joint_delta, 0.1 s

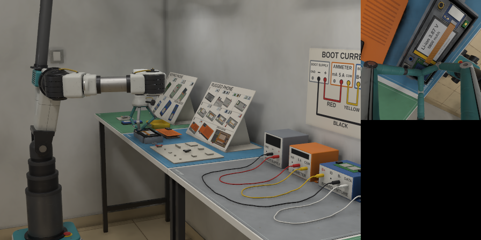R joints 99 24 -91 98 -90 88 74, 495 23 13, 1 1 -100, -100 0 -1, 0, tips 0 -3 165, 5 4 166, -5 3 166. Torso joints 243. Base. Camera -233 -2102 518, 40 90 -19, 91 -41 0

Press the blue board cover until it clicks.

R493497494497494497500529t500521485i474485481m526485480 B500500500
